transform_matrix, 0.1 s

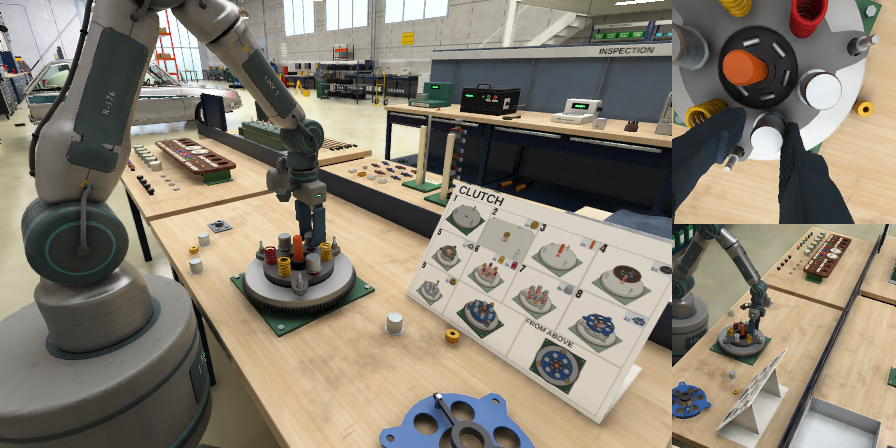R 440 178 101, 0 0 -100, -32 95 0, 40. Base. Camera 269 -588 494, 28 86 -42, 95 -31 -1
matrix: -0.947 -0.323 0.004 0.440 -0.323 0.947 -0.001 0.178 -0.003 -0.002 -1.000 0.101; gripper: 0.040
base: 0.000 0.000 0.000

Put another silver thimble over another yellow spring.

matrix: -0.947 -0.322 0.005 0.440 -0.322 0.947 0.000 0.179 -0.004 -0.001 -1.000 0.104
